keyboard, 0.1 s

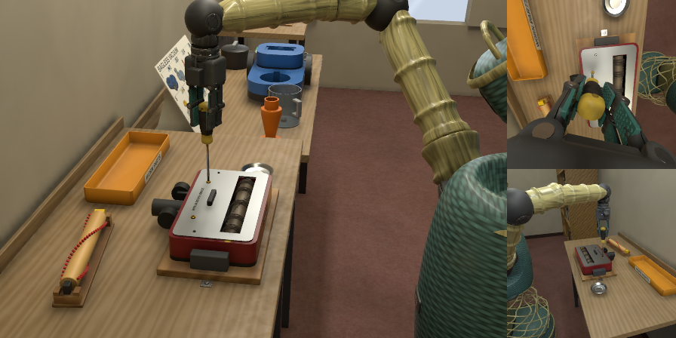R -101 541 1354, 0 100 0, 87 0 -50, 31. Camera 744, 1 44 90, 100 -2 0

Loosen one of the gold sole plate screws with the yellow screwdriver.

> d1 s1 q11 x10
